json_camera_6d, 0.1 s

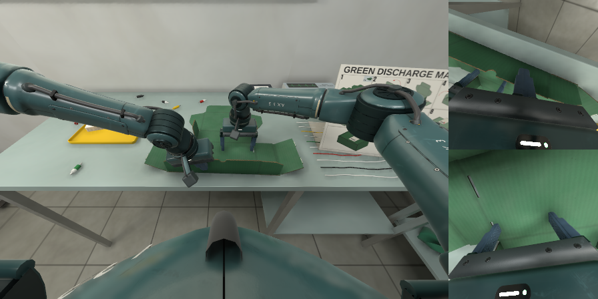R 50 -9 601, 0 69 73, -100 -1 1, 100. L -64 51 482, 23 44 87, -97 17 18, 0. Base. Head 0 46. Camera 439, 0 -70 -72
{"right": {"position": [0.050, -0.009, 0.601], "rotation": [-0.009, 0.725, -0.688, -1.000, -0.007, 0.006], "gripper": 0.100}, "left": {"position": [-0.064, 0.051, 0.482], "rotation": [0.068, 0.885, -0.461, -0.970, 0.166, 0.176], "gripper": 0.000}, "base": [0.000, 0.000, 0.000], "head": [-0.001, 0.801]}

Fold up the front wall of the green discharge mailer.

{"right": {"position": [0.052, 0.000, 0.608], "rotation": [0.002, 0.719, -0.695, -1.000, 0.004, 0.001], "gripper": 0.100}, "left": {"position": [-0.064, 0.031, 0.512], "rotation": [0.049, 0.830, -0.555, -0.953, 0.204, 0.222], "gripper": 0.000}, "base": [0.000, 0.000, 0.000], "head": [-0.001, 0.801]}
